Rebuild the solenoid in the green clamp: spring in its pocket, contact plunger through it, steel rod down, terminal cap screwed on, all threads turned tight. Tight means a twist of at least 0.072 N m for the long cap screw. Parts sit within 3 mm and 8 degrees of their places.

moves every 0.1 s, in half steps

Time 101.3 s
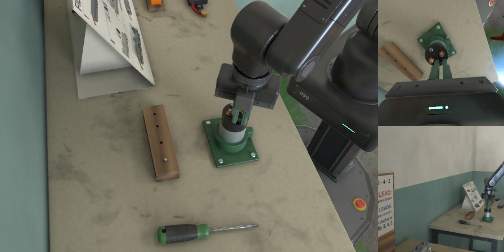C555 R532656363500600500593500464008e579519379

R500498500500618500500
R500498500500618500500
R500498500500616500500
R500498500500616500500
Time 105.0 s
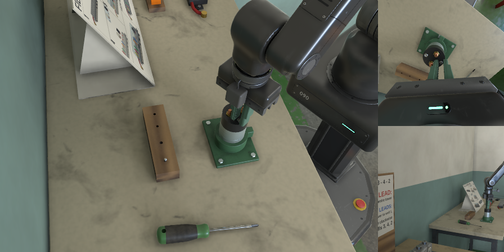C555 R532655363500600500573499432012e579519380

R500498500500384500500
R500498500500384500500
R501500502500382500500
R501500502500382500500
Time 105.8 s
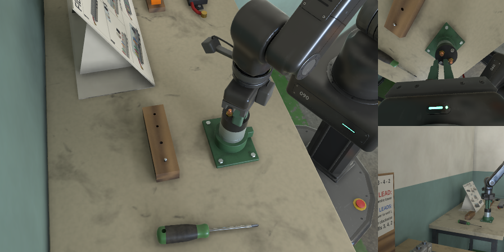C555 R532655363501600500541500591012e579519380

R500500500501384502500
R500502500500382500500
R501504502500392500488
R501504502500434500500
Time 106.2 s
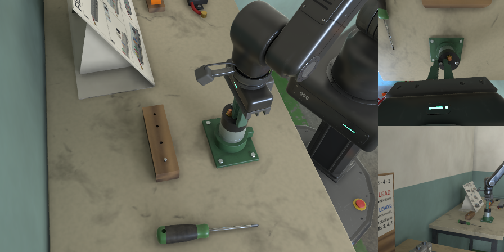C555 R532656363500600501462499593012e579519379

R503502500500476500500
hold
hold
hold
R500498500498508501500
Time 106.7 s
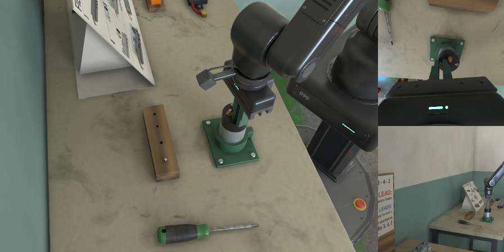C555 R532656363500600501458499591008e579519379

R500498500498550501500
R500498500500594500500
R500498500500614500500
R500498500500616500500
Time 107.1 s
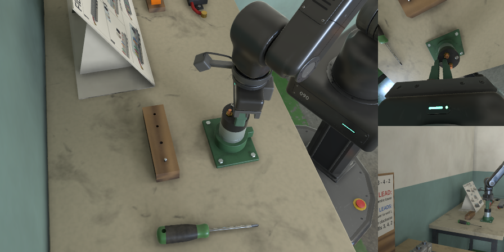C555 R532656363500600500516500599008e579519379

R500498500500616500500
R500498500500616500500
R500498500500618500500
R500498500501618502500
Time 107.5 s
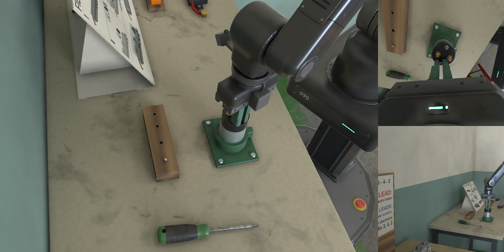C555 R532656363501600500587499549008e578519379

R500498500501616502500
R502498499500616500500
R500498500498616501500
R500498500498616501500
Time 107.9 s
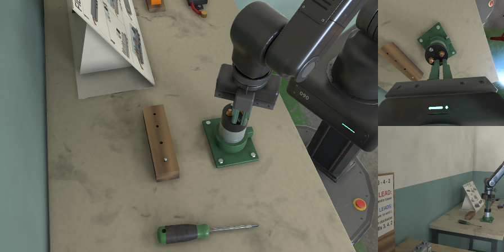C555 R532656363500600500593500464008e579519379

R500498500500618500500
R500498500500618500500
R500498500500616500500
R500498500498616501500
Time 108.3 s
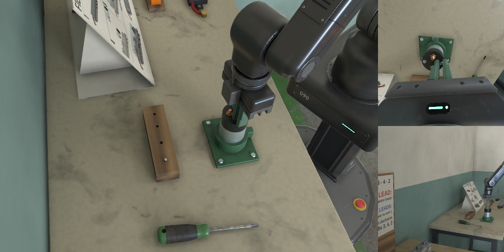C555 R532656363500600500530500405008e578519379

R500498500498618501500
R500498500500618500500
R500498500500616500500
R500498500500616500500
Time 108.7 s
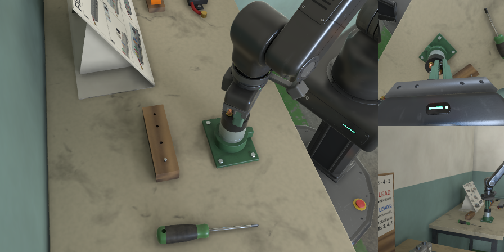C555 R532656363500600500445500417008e578519379

R500498500501616502500
R500498500501618502500
R500498500498618501500
R500498500498616501500
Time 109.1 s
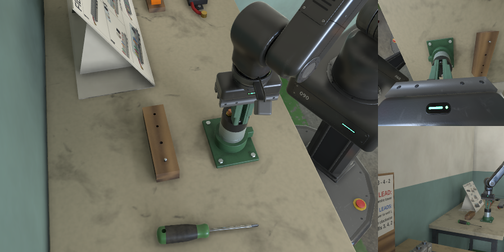C555 R532656363500600500400500491008e578519379

R500498500500616500500
R500498500500608500510
R500498500501568502504
hold
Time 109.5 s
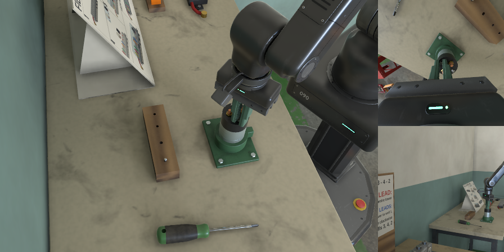C555 R532656363500600501420500560012e578519379

R501498502498504501500
hold
hold
hold
R502500499
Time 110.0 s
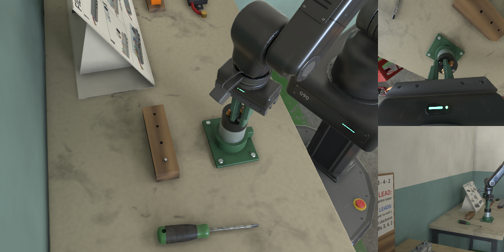C555 R532656363500600500421500561012e579519379

hold
hold
hold
R501494502500450500500
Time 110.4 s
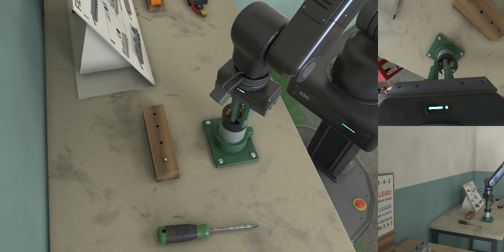C555 R532656363500600500421500561012e579519379

R501492502500400500500
R501494502500384500500
R501498502500384500500
R500498500500384500500
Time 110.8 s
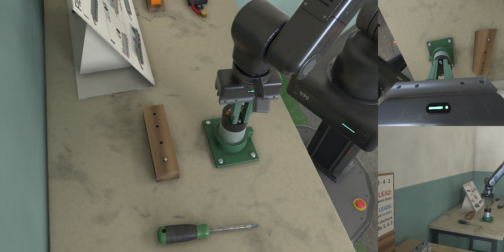C555 R532655363500600500401500484012e579519380

R500498500500382500500
R503500500500382500500
R503500500500384500500
R501500502500384500500
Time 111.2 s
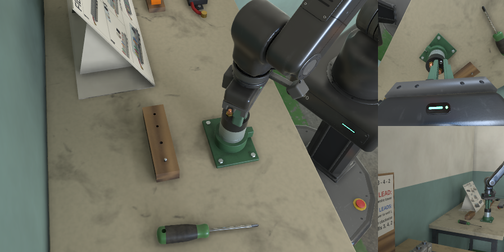C555 R532655363500600500450500413012e579519380

R500500500500384500500
R500498500500384500500
R501498502500382500500
R501500502500382500500
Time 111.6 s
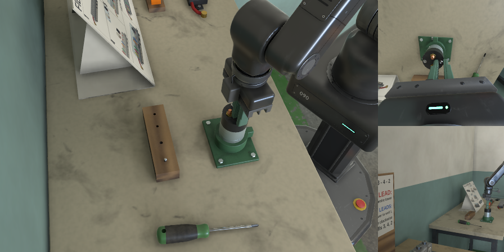C555 R532655363500600500547499412012e579519380

R503500500500384500500
R503498500500384500500
R501498502500382500500
R500500500500382500500
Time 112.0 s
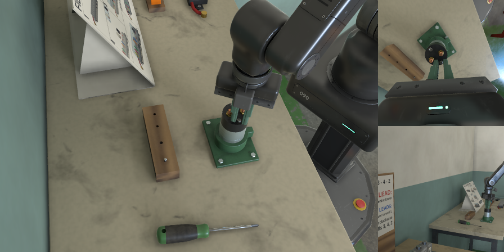C555 R532655363501600500598499481012e579519380

R500500500500384500500
R501500502498384501500
R501498502498384501500
R501498502500384500500
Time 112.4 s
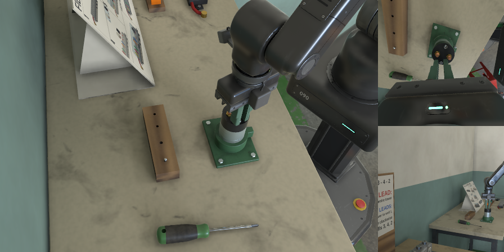C555 R532655363501600500577500564012e579519380

R502500499501382502500
R503500500500382500500
R501500502500384500500
R500502500500384500500
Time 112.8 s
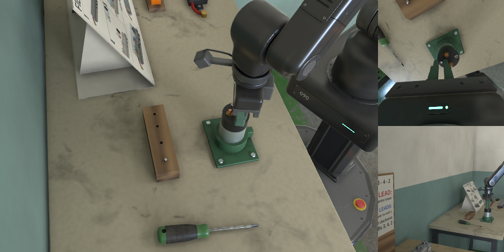C555 R532656363500600500498500600012e579519379

R501506502500392500488
R501504502500432500500
hold
R500500500498496501500
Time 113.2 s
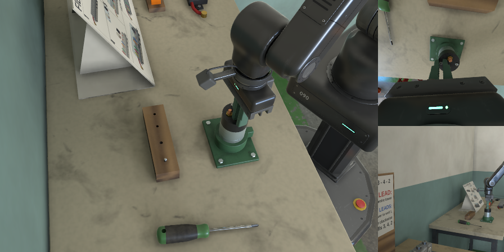C555 R532656363500600501458500591008e579519379

hold
R500500500
R500500500500510500500
R500500500500550500500
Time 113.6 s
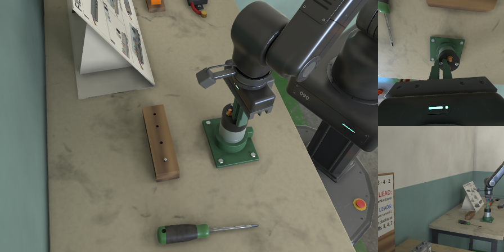C555 R532656363500600500465500594008e579519379

R500500500500594500500
R500500500500614500500
R500500500500616500500
R500500500500616500500
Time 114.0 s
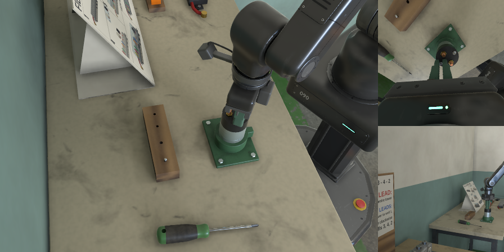C555 R532656363500600500547500588008e579519379

R500500500500616500500
R500500500500616500500
R500500500500618500500
R500500500500618500500
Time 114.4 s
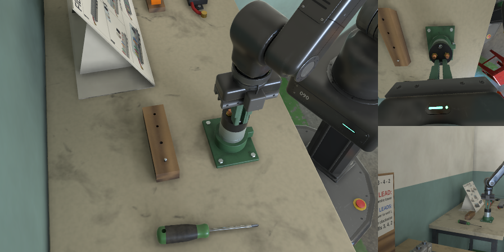C555 R532656363501600500598500518008e578519379

R500500500500616500500
R500500500500616500500
R500500500500616500500
R500500500500616500500
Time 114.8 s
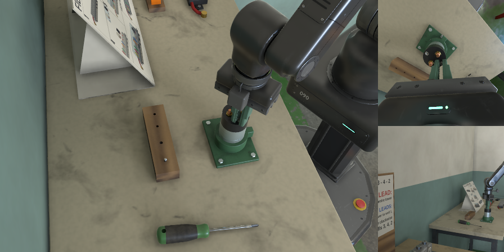C555 R532656363500600500576500435008e578519379

R500500500500618500500
R500500500500618500500
R500500500500616500500
R500500500500616500500
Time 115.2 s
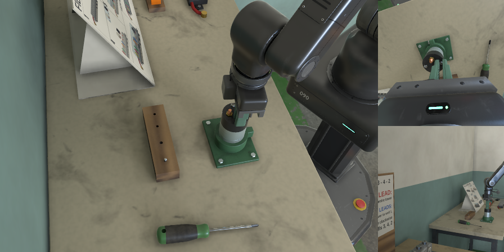C555 R532656363500600500497500400008e578519379

R500500500500618500500
R500500500500618500500
R500500500501616502500
R500498500501616502500
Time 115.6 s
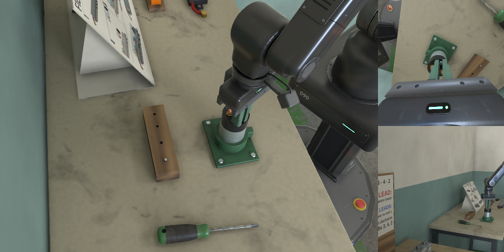C555 R532656363500600501420500440008e578519379

R500498500498616501500
R500498500498618501500
R500498500500618500500
R500498500500616500500
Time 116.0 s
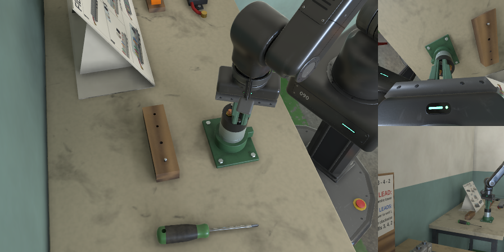C555 R532656363500600500403500524008e578519379

R500498500500608500510
R500498500501568502504
hold
R500498500498502501500
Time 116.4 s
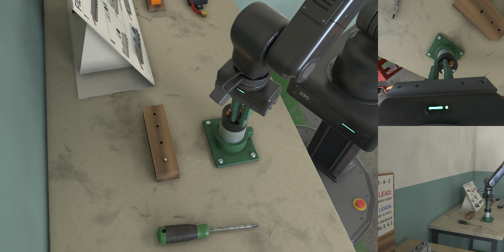C555 R532656363500600501421500561012e578519379

hold
R501500502500500500500
hold
R503500500
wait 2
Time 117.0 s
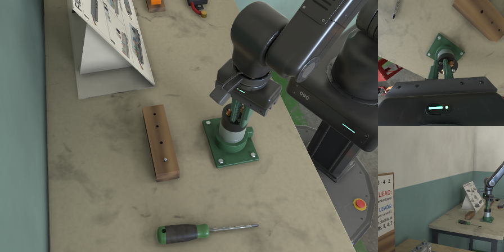C555 R532656363500600500421500561012e579519379

hold
R501494502500450500500
R501492502500400500500
R500494500500386500500
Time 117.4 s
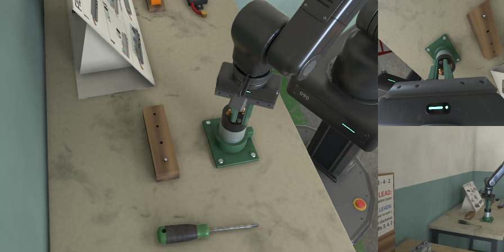C555 R532655363500600500402500518012e579519379

R500498500500384500500
R501498502500382500500
R503498500500382500500
R503500500500384500500
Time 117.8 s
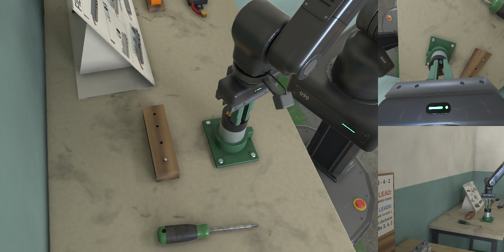C555 R532655363500600500425500434012e580519380

R501500502500384500500
R500500500500384500500
R500500500500384500500
R501500502500382500500
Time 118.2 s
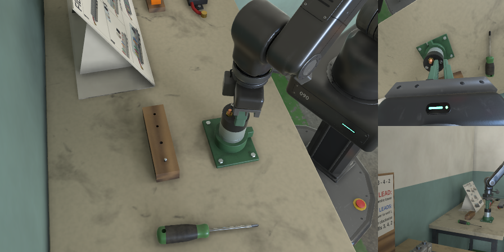C555 R532655363500600500492500400012e579519379

R501498502500382500500
R503498500500384500500
R502500499500384500500
R500500500500384500500
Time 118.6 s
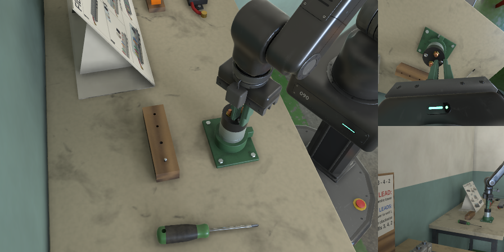C555 R532655363500600499580499440012e579519380

R501498502500382500500
R501498502500382500500
R501500502501384502500
R501500502501384502500
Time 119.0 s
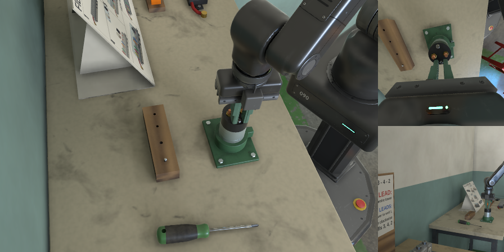C555 R532655363500600500599500514012e579519379

R503500500500384500500
R500498500500384500500
R500498500500382500500
R501498502500382500500
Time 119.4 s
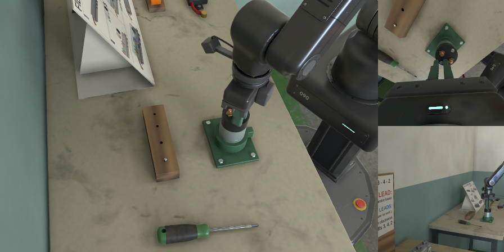C555 R532655363500600500541500591012e579519379

R501500502500384500500
R501504502500384500500
R502508499500392500489
R502504499500432500500
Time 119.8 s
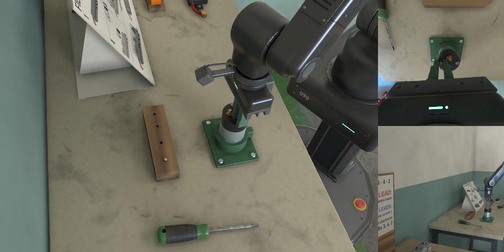C555 R532656363500600501462499593012e579519379

hold
hold
R501500502498500501500
hold
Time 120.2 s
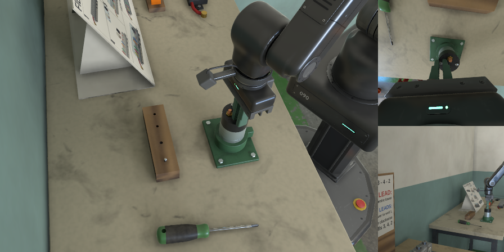C555 R532656363500600500458500591008e579519379

R501500502500508500500
R501500502500548500500
R501500502500588500500
R501500502500606500500
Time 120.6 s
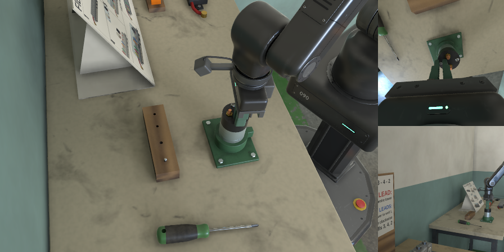C555 R532656363500600500502500600008e579519379

R502500499500610500500
R502500499500610500500
R502500499500610500500
R502500499500612500500
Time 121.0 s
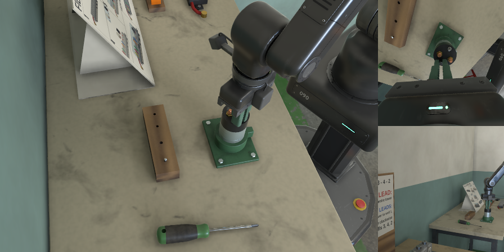C555 R532656363500600500576500565008e579519379

R502498499500612500500
R502498499500610500500
R500498500498610501500
R500498500498610501500
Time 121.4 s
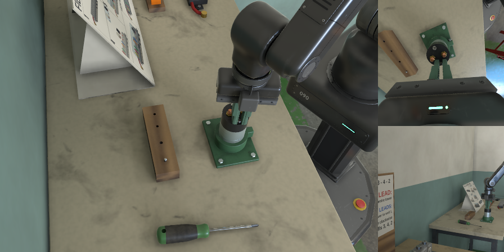C555 R532656363500600500599500486008e579519379

R500498500500610500500
R500498500500610500500
R500498500498610501500
R500498500498612501500
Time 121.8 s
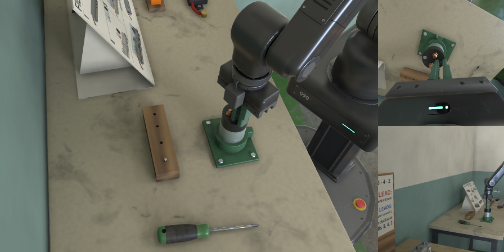C555 R532656363500600500555500417008e579519379

R500498500500612500500
R503498500500610500500
R503498500500610500500
R503498500498612501500
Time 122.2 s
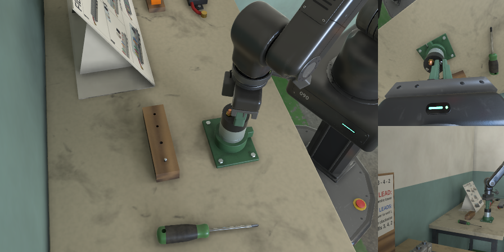C555 R532656363500600500475500403008e579519379

R500498500498612501500
R500500500500610500500
R502500499500610500500
R502500499498612501500
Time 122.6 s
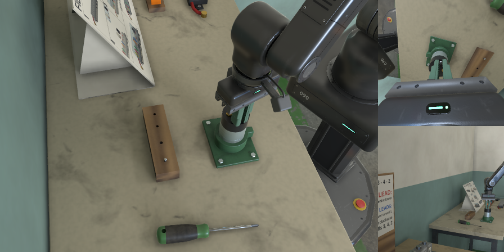C555 R532656363500600501411500455008e579519379

R500498500498604501510
R500498500500564500504
R500498500500522500500
hold
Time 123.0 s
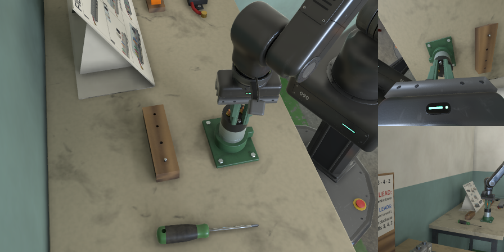C555 R532656363500600500400500493012e579519379

hold
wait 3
R503486500
R503472500498502501500
R502462499490510503500
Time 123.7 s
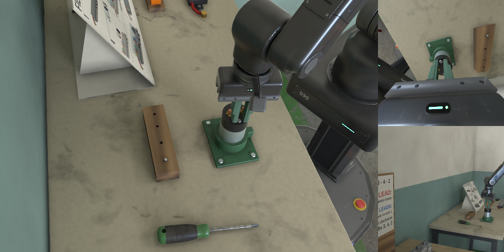C555 R532654363500600500400500493012e581518381

R499458498478518504540
R498456497469526509540
R499458498463532511540
R498458501460534510540
